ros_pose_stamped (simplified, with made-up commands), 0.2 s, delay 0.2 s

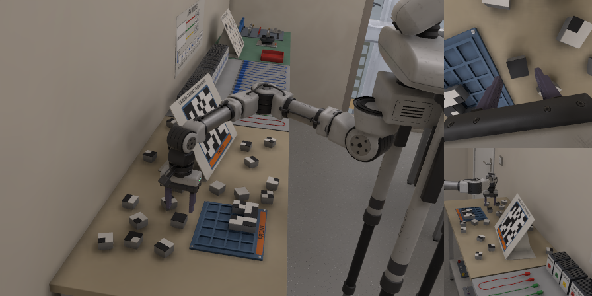R 756 112 71, 0 0 -100, 99 -11 0, 60. Base. Camera 546 1118 818, 9 -88 -47, -99 -14 7
pose: {position: {x: 0.7561, y: 0.1121, z: 0.0710}, orientation: {x: -0.744, y: -0.668, z: 0.002, w: 0.001}}
gripper: {position: 0.0596}
base: {forward: 0.0000, left: 0.0000, turn_left: 0.000}

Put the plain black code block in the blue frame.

pose: {position: {x: 0.7575, y: 0.1137, z: 0.0471}, orientation: {x: -0.741, y: -0.671, z: 0.002, w: 0.000}}
